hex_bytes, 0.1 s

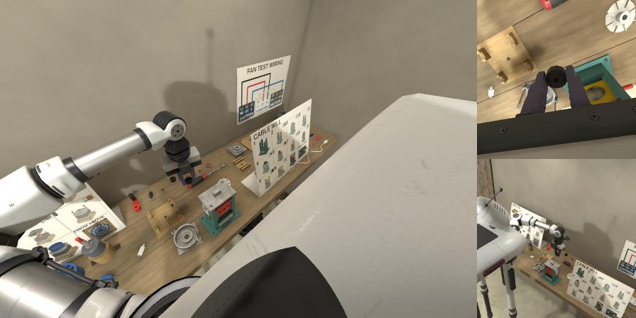R -180 450 361, 0 100 0, 87 0 50, 26. Base. Camera 607, 0 69 72, 100 0 0

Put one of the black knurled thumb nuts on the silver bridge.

76C80674380280367CD51800800800
